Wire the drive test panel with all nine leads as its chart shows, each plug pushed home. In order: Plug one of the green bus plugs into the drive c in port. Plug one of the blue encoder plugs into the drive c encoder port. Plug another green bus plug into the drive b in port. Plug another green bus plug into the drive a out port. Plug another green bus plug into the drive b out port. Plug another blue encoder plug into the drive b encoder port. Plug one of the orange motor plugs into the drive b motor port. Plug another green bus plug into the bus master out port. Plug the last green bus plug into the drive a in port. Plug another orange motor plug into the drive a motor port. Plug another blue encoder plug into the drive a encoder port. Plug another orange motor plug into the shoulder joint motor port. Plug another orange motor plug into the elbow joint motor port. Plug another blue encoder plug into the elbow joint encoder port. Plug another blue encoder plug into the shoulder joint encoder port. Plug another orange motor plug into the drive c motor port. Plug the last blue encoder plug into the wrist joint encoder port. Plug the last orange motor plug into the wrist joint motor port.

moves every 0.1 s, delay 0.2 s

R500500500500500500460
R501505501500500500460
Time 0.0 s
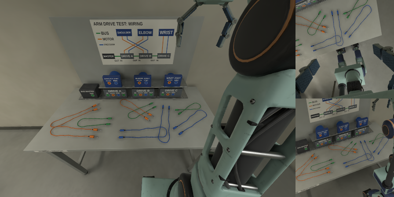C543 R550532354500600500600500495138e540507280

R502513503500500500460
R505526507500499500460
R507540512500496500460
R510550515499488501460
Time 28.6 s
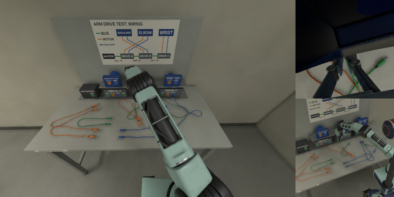C543 R475652427500597526600500500012e497559328

R500499499
hold
hold
R501499500500501500510
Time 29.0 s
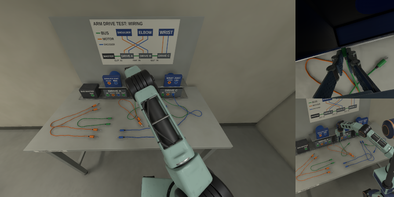C543 R475652426500596528600500500012e496556326

hold
R500499499500500500500
hold
R500500499
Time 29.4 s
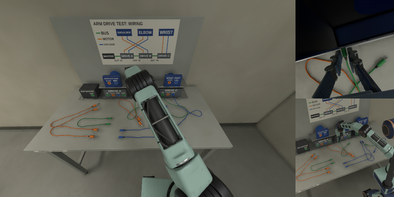C543 R475652426500596528600500499022e496557327

R502495494
R505487488500501500500
R517476481500506500500
R531471476499512500500
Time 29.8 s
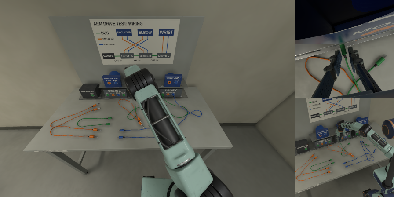C543 R476650424500596527600500499022e496555325

R545471477497520500500
R556475482497528500500
R563482487498534500500
R566487491498536499500
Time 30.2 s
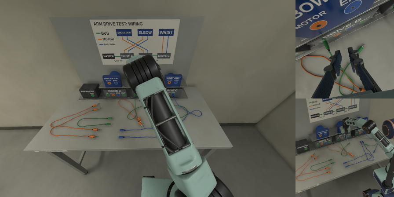C543 R491638415506597525597501476022e499541317

R566494494499536498500
R566500497501534498500
R561509498502529498500e502510512
R552517499501522498500e502514514
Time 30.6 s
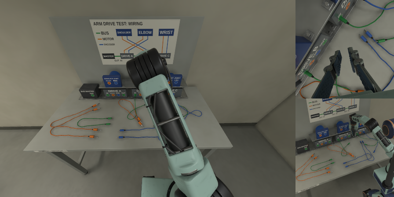C543 R519634411518597518572500430022e503536315

R531520500501512498500
R515518500
R504510500
hold
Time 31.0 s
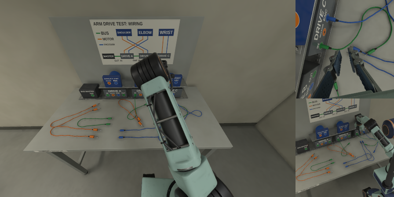C543 R538641411524596514550500413022e504541320

hold
hold
B500503500
B499509500
B497516500
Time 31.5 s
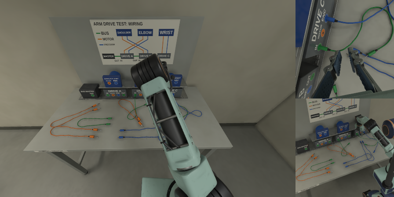C543 R539643411524596514550500413022e504542321

B496522500
B496526500
B496530500
B495533500
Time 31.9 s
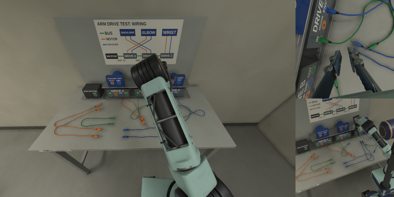C543 R538643411524596514550500413022e506542322

B494534500
B494534500
B495533500
B496531500
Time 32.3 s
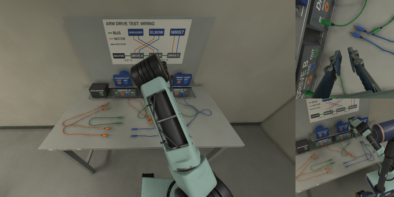C543 R538643411524596514550500413022e506542322

B496528500
B496524500
B497519500
B498513500
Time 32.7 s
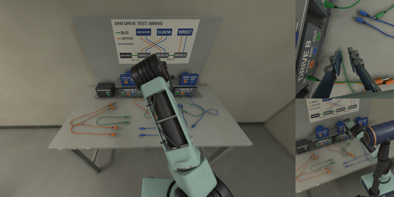C543 R539643411525596514550500413022e506542321

hold
hold
hold
hold
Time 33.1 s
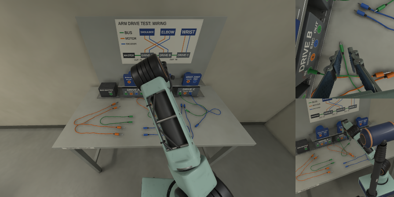C543 R539643411525596514550500413022e504542321

hold
hold
R500513504
R499525508501500499500
R499532510501500498500
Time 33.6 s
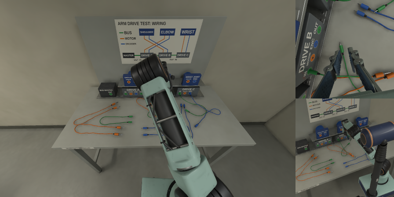C543 R538643411524596514550500413022e504542321

R499528509
R500517505501500499500
R500505502
hold
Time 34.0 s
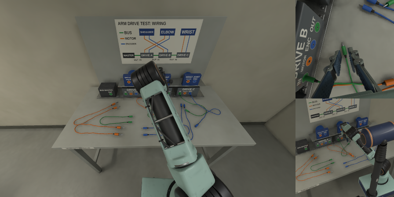C543 R538655414526595515550500413022e503550326

hold
hold
R500502500
R500505500
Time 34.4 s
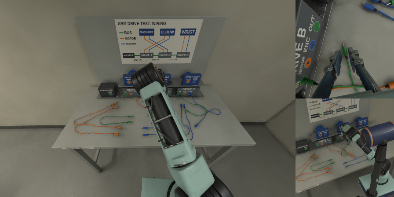C543 R538656415527595515550500413022e503551327

R500506500
R500505500
R500505500
R501506500
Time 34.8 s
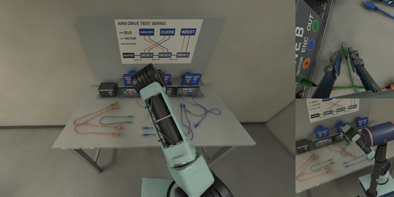C543 R538658415527595516550500413022e503552327

R501506500
R500506500
R500506500
R500505500
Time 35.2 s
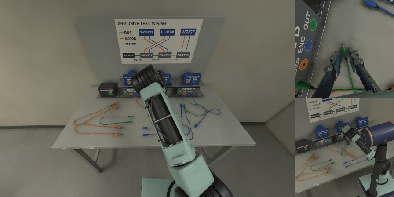C543 R538660415527595515550500413022e503553328

R500505500
R500500500
hold
hold
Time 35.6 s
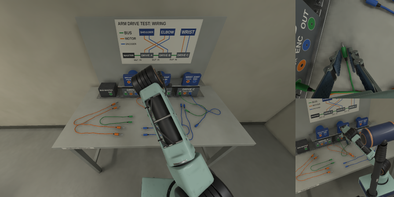C543 R538662415527595516550500413022e503554329

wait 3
R500500500500500500478
R500501500
hold
R500501500
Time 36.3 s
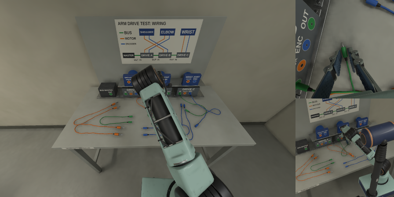C543 R538662415527595516550500413019e503554328

hold
hold
R500493500
R498483500
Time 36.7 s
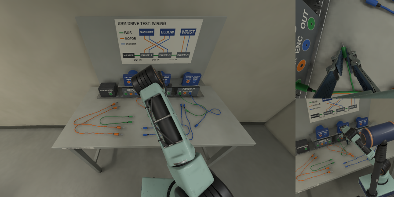C543 R538662415527595516550500413012e503554328

R491468500500498501500
R482460500499494501500
R467462499498484501500
R453471499497474501500
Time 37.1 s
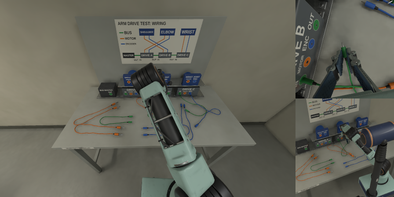C543 R537655415526595516551501414012e503550326

R444482499498467501500
R441492499499463502500
R440501502500461501500
R441507506501462500500
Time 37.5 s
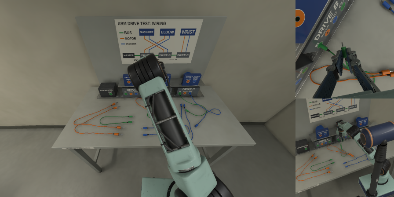C543 R518641415518596521578499438012e502540319

R452517513502468500500
R466525518502475500500
R482525517502486501500
R494518512
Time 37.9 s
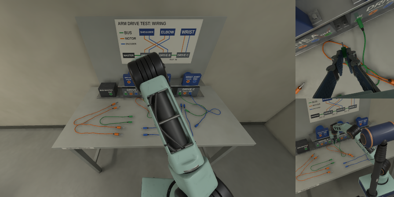C543 R494644418504596529599499488012e502540319

R500508506
hold
hold
hold
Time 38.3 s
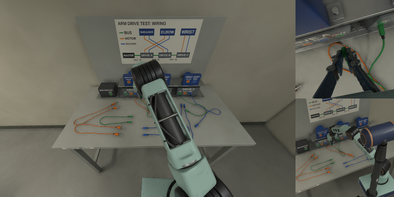C543 R489652423500595530600500501012e503547324

R500501500
R500501501
R500500505
R500499510500499500500
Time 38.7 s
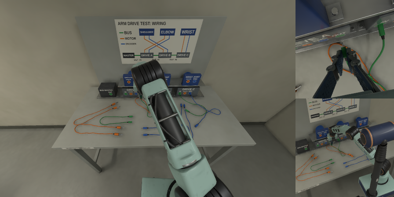C543 R489652423500595531600500500012e503547324

R500500511
R500500509
R499500507
R499500506
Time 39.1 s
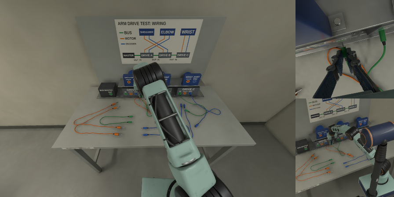C543 R489652427500595530600500501012e503550326

R500500504
hold
hold
hold
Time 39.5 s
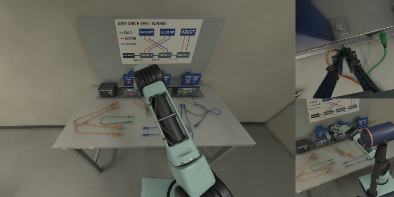C543 R489652428500595530600500501012e504552328

R500500505
R500500507
R500500508
R500500508
R500500509
R499500510
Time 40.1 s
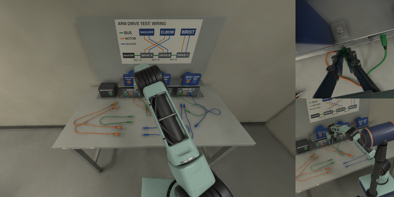C543 R489652430500596529600500501012e504553329

R499500511
R499500510
hold
hold
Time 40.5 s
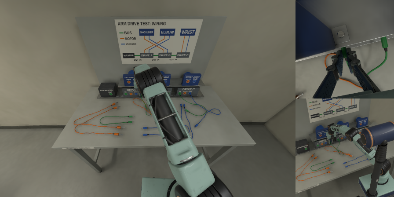C543 R489652431500596529600500501012e504556330

R500500504
R500500500
R500499499
hold
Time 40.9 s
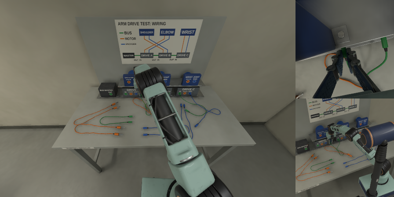C543 R489652431500596529600500501012e504555330

hold
R500500500500500500510
hold
hold
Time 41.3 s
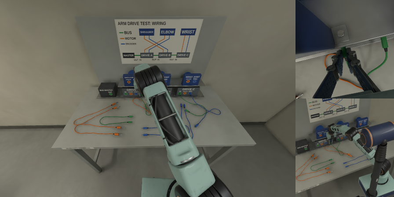C543 R489652431500595530600500501012e504554329

hold
R500499499
R502494494
R506488487
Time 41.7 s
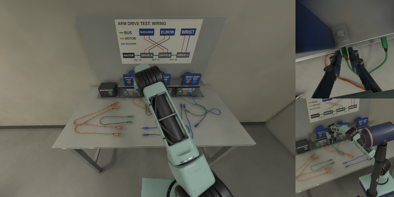C543 R489652431499595530600500501022e504554329

R518480478500498500500e506468482
R532476471499496500500
R544477469499494500500
R552481471498491499500
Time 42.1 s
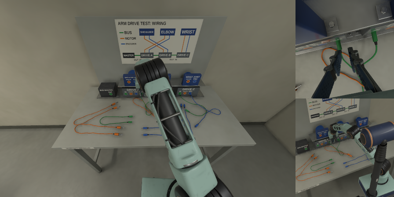C543 R494646423499595531600500504022e505545324

R556486474497488499500
R559489476498487499500
R560492477498486499500
R561494478498485499500
